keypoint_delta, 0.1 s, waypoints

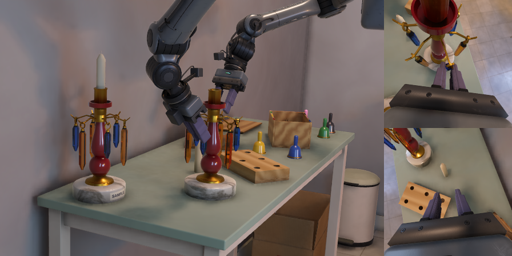R 101 342 1852, -30 83 -47, -84 0 54, 36. L 38 347 1490, 46 80 38, 64 0 -77, 15. Base. Camera 518, 1 22 98, 100 -4 0

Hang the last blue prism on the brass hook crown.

R500500499 L502504503497499504502499497 B500500500
